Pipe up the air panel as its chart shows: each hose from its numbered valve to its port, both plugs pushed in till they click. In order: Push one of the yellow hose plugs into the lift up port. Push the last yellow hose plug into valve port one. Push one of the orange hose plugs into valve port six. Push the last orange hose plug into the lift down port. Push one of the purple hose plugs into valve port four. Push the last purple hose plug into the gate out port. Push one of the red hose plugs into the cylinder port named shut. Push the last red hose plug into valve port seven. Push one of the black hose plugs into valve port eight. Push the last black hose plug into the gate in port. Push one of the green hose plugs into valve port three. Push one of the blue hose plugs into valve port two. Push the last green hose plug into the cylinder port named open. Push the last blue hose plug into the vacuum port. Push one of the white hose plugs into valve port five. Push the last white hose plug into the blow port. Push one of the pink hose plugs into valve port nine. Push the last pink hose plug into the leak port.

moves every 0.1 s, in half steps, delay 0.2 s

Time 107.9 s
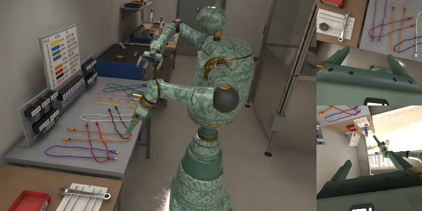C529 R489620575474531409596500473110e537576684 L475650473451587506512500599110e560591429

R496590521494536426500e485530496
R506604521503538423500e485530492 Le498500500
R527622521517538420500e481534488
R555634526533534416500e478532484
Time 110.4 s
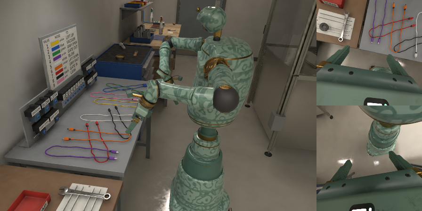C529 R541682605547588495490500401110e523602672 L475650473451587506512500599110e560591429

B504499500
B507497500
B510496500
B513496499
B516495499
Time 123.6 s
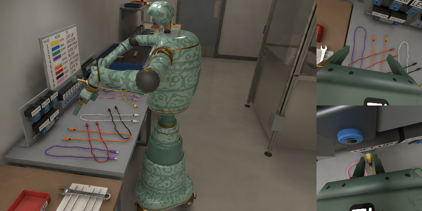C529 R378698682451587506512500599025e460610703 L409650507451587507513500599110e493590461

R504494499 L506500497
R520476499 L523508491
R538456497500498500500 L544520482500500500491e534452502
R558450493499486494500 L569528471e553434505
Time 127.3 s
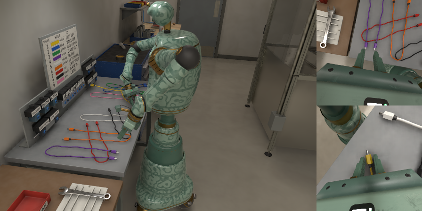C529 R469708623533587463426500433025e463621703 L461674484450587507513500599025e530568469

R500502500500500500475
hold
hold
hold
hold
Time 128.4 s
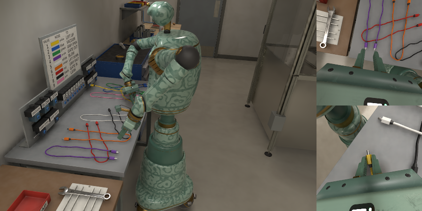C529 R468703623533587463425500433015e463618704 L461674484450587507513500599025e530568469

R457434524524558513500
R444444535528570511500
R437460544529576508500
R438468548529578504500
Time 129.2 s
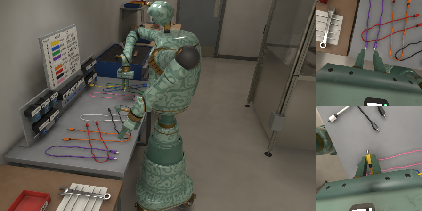C529 R448680638496599485403500522015e463594709 L461674484450587507513500599025e530568469

R463468555507582495500e513458508
R465466555504582498500
R467466555500582502500
R467464555497582506500e539494535
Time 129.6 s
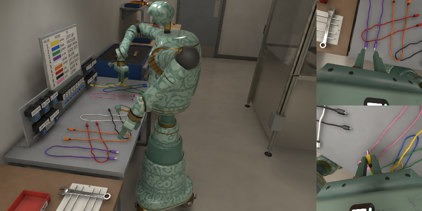C529 R439673650495600496434500575015e465585710 L461674484450587507513500599025e530568469

R467462557498582512500e543494539
R471462560498580518500e540484527
R472460562501580522500e542492531
R478458565505580524500e538500527
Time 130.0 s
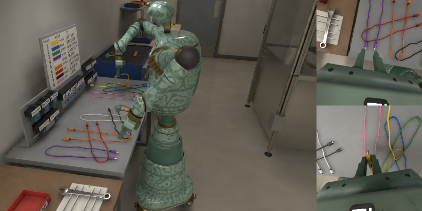C529 R433666660489599498481500598015e473582717 L461674484450587507513500599025e530568469

R483454571510580527500
R492450576514576528500e530488516
R500446579515572526500e528486513
R509450569517560520500e519490508
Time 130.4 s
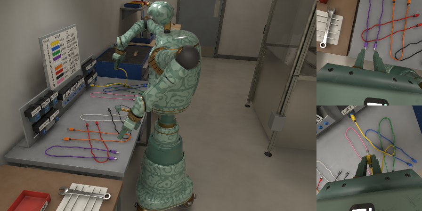C529 R427657674474596512540500592015e482579722 L461674484450587507513500599025e530568469

R515460557516546514500e515492506
R512478533509526507500
hold
hold
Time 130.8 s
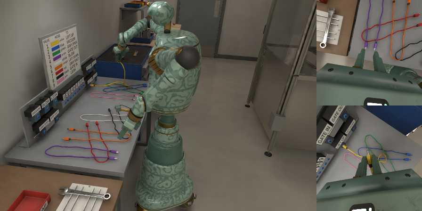C529 R429647690470588536578501563015e487578725 L461674484450587507513500599025e530568469

hold
B500501503
B501503510
B503507521
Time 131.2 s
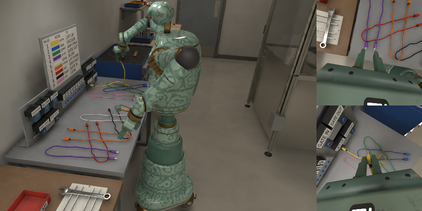C529 R429646691470588537579501562015e487577725 L461674484450587507513500599025e530568469

R500498498 B504511533
B505514545
B506517554
B507519561
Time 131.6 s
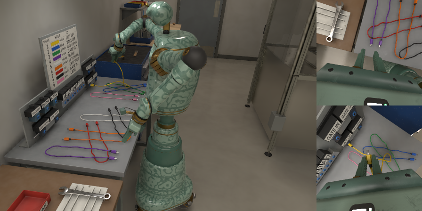C529 R423646682468588535575501567015e479577720 L466673478450587504507500600025e537568467

B508522568
B508524574
B508525577
B508525578
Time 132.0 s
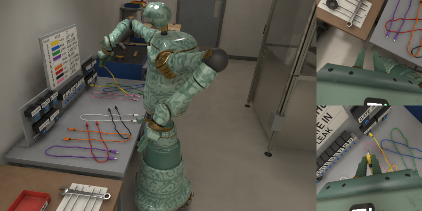C529 R403646650462588528559500581015e453577702 L488673459450587493486500599025e556568463

B508525578
B508524576
B508523573
B508522567
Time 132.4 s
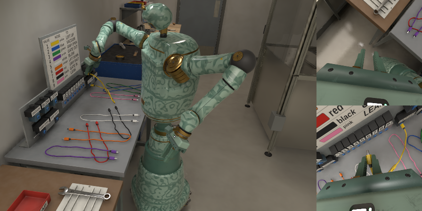C529 R389646609456588518539500592015e426577672 L517674443453587482464500593025e582568463

B507519559
B506516552
B504513541
B503510530
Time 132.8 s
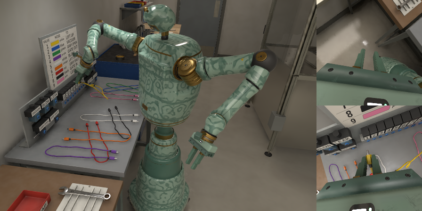C529 R386646574454588510520500598015e409577641 L542674436458587474447500585025e603568468

B502506518
B501502508
hold
hold
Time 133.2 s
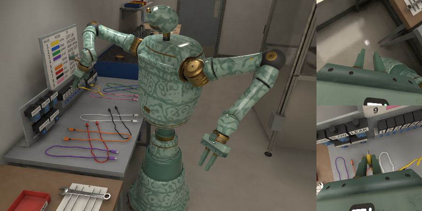C529 R386646560453588506512500599015e403577626 L554674434460587470440500580025e613568472

hold
hold
hold
hold
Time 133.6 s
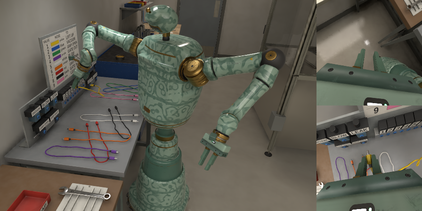C529 R386646560453588505512500599015e403577626 L553674435460587470440500580025e614568473

R502504504500500497500
R509522514498500483500
R518546526495500464500
R524570541493500447500
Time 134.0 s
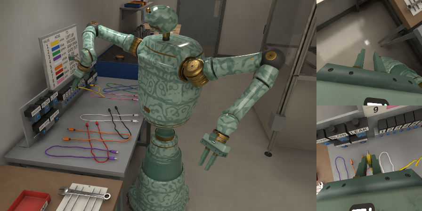C529 R387647561455589505512500599015e403577626 L553674435460587470440500580025e614568473

R525586549494500442500
R510596556496500469500
R486598555501500506500e515556536 Le500500500
R457584543507500538500
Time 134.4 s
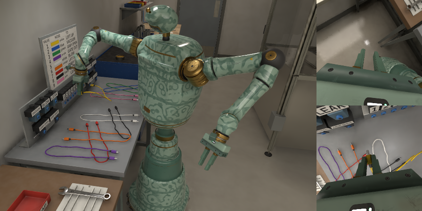C529 R391661568486599502512500599015e406587636 L553674435460587470440500580025e614568473

R437562527508500556500
R433542512504498551500e496536492
R440528507502498534500e496526492
R451520505501500518500e496516492
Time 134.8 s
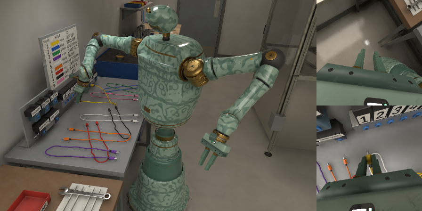C529 R381680578463593505512499599015e407596639 L553674435460587470440500580025e614568473

R460514503e496508492
R477508500e496498495
Re498498496
hold
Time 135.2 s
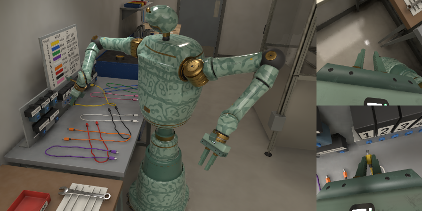C529 R372685579453588506512499599015e406601638 L553674435460587470440500580025e614568473

hold
hold
hold
R501498498
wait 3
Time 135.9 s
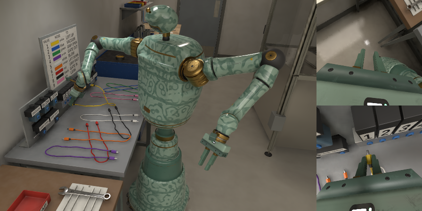C529 R371685579453588506512500599015e406600637 L553674435460587470440500580025e614568473

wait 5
R496500505
R494500511
R492500514
R492500514
R491500508
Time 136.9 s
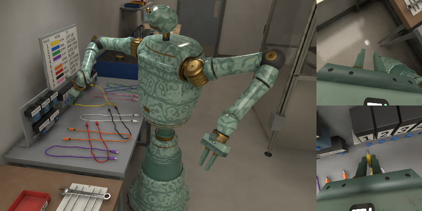C529 R370685580453588506512500599015e406600638 L553674435460587470440500580025e614568473

R492500504
R490500503
R489500502
R489498502
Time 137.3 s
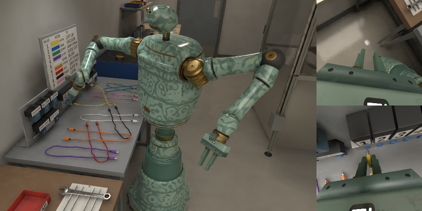C529 R368685581453588506512500599015e407600639 L553674435460587470440500580025e614568473

R489498502
hold
hold
hold
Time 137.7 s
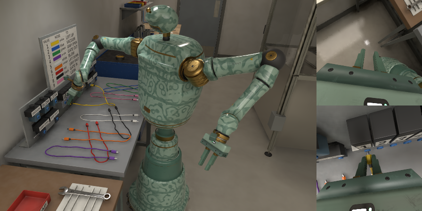C529 R367685582453588506512500599015e407600639 L554674435460587470440500580025e614568473

R486500502
R478500503
R472500504
R469500504
hold
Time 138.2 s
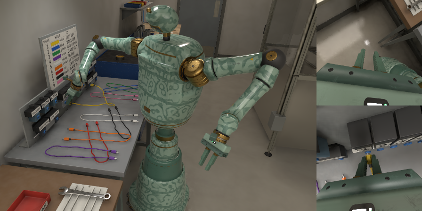C529 R365685582454589506512500599015e407600639 L554674435460587470440500580025e614568473

hold
R489500502
R497500500
R503500500
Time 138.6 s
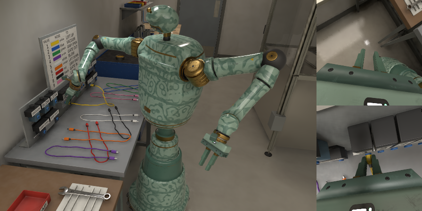C529 R364685582455589506512500599015e406600639 L554674435460586470440500580025e614568473

R506498499
R508498499
hold
hold
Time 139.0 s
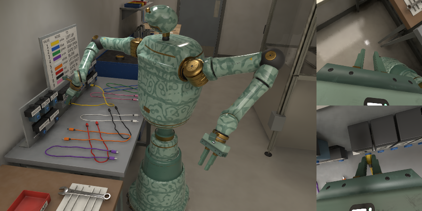C529 R364685582453588506512500599015e406601639 L553674435460587470440500580025e613568473

R507498498498500499510
hold
hold
hold
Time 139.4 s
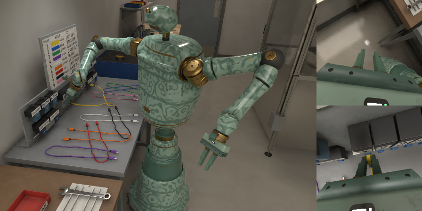C529 R364685582453588506512500599025e407601639 L553674435460587470440500580025e613568473

hold
hold
hold
R502500501
